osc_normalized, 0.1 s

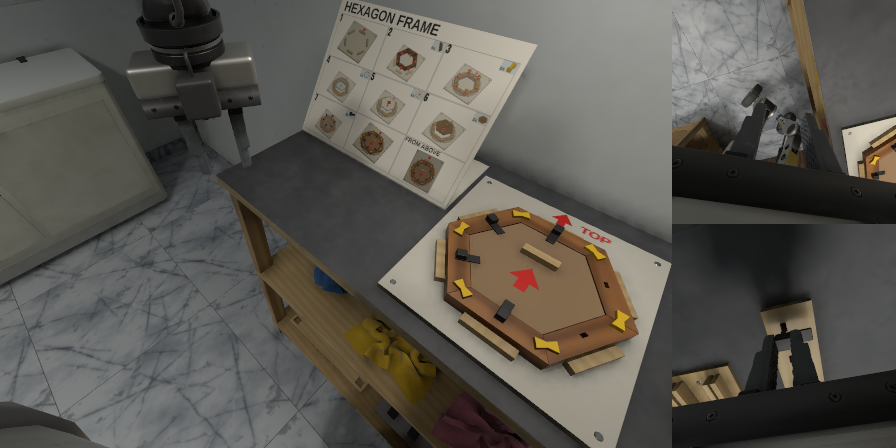R 174 -599 54, 0 0 -100, -86 50 0, 15. L 390 230 211, 0 0 -100, 50 -87 0, 38. Base. Camera 116 19 445, 65 16 -75, 25 -97 0

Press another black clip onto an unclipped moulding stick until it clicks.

[0.020, 0.042, 0.042, -0.001, -0.002, -0.093, 1.00, 0.000, 0.000, 0.000, 0.000, 0.000, 0.000, 0.31, 0.000, 0.000, 0.000]
